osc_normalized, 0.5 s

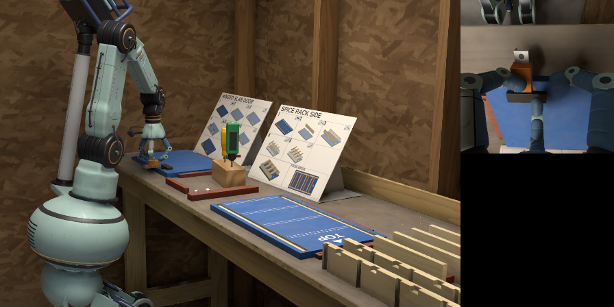R 215 171 47, -1 -3 -100, 50 86 -3, 35, tips 0 -24 125, 23 13 132, -23 13 133. Base. Camera -642 -2076 548, 46 87 -19, 88 -47 0

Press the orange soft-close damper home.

[-0.033, -0.069, 0.183, 0.000, 0.000, 0.000, 0.33, 0.000, -0.031, 0.017, 0.006, 0.006, 0.000, -0.006, 0.005, 0.000, 0.002, 0.002, 0.000]
